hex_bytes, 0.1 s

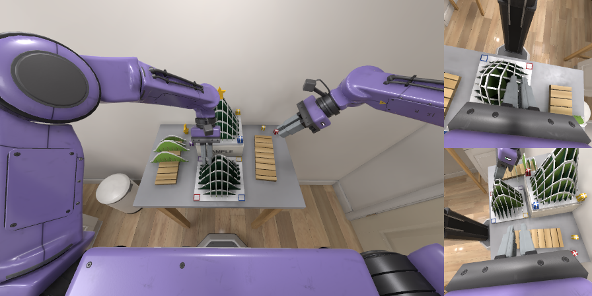R 203 370 335, -64 77 0, 0 0 100, 13. L -54 463 277, 0 82 -57, -100 0 1, 9. Base. Head 0 54. Camera 1502, 0 81 58, 100 0 0

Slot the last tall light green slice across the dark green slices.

800800800800800800DB585082A7778318027BAE58800800800800800
